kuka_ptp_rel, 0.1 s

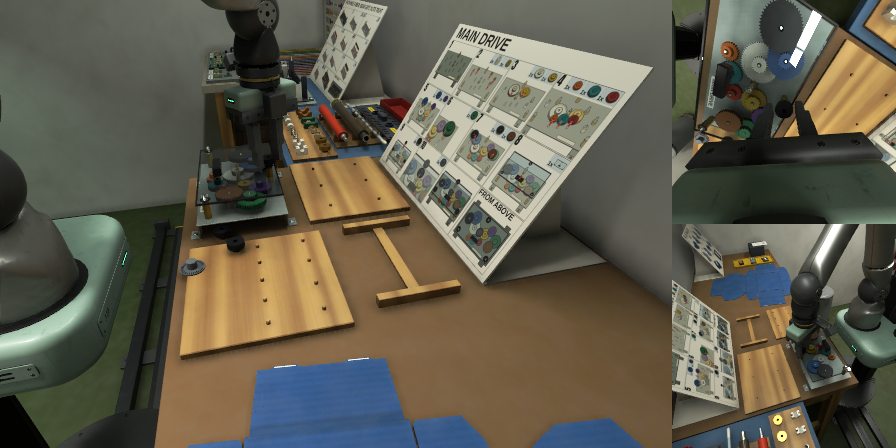R joints 8 12 34 121 -8 50 -90, 406 155 83, 0 0 -100, 86 51 0, 31. Torso joints 396. Base. Camera 363 -534 362, 19 83 -53, 97 -24 -2

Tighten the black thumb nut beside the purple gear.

PTP_REL {A1 1.49, A2 0.25, A3 1.76, A4 -0.03, A5 -0.64, A6 0.10, A7 -11.36}
